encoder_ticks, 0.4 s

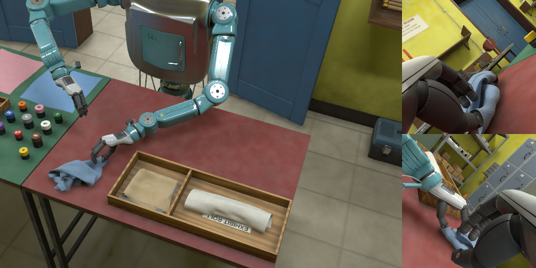R joints 90 55 -90 101 101 -20 -23, 586 -137 883, 25 34 -91, 52 74 42, 25, tips 15 27 124, 21 67 125, 4 67 125. L joints 61 15 -68 67 -27 -16 80, 700 -13 790, 57 -35 -74, -63 39 -67, 18, tips 16 -31 124, 21 -64 125, 4 -65 125. Torso joints 211. Base. Camera 1621 640 2025, -68 -20 -70, -34 94 6
3068,2673,1021,3199,3193,1815,1788,25,15,27,124,21,67,125,4,67,125,2747,2221,1270,2813,1746,1870,2954,18,16,-31,124,21,-64,125,4,-65,125,211,0,0,2048

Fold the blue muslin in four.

3068,2673,1021,3199,3193,1815,1788,25,15,27,124,21,66,125,4,67,125,2738,2226,1274,2823,1741,1868,2952,12,15,-35,124,21,-59,125,4,-59,125,211,0,0,2048
